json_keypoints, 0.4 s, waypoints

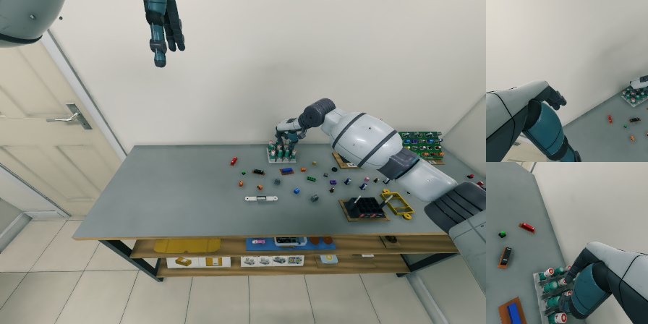R 851 -221 119, 15 -15 -98, 73 68 0, 15, tips 21 33 153, 23 83 154, 9 55 93. L 655 159 553, 0 0 -100, -100 0 0, 119, tips 21 14 152, 30 -130 154, 6 -130 154. Base. Camera 187 -1 646, 72 -1 -70, -2 -100 0
{"right": {"points": [833.5, -202.9, 236.4, 838.1, -233.4, 119.0, 864.1, -209.3, 119.1], "thumb": [20.9, 33.1, 152.8], "index": [23.2, 83.2, 154.3], "middle": [8.8, 54.8, 93.1]}, "left": {"points": [655.6, 158.6, 672.6, 586.0, 159.1, 552.7, 725.0, 159.1, 552.5], "thumb": [21.5, 13.6, 151.9], "index": [29.9, -129.6, 153.6], "middle": [5.8, -130.1, 154.5]}, "base": [0.0, 0.0, 0.000]}

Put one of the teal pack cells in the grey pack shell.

{"right": {"points": [836.4, -212.6, 227.1, 839.4, -242.5, 109.5, 866.3, -217.4, 109.5], "thumb": [20.7, 32.1, 153.0], "index": [23.2, 84.2, 154.4], "middle": [8.8, 54.8, 93.3]}, "left": {"points": [655.4, 159.7, 673.1, 585.9, 159.6, 553.2, 724.9, 159.6, 553.1]}, "base": [0.3, 0.3, 0.000]}
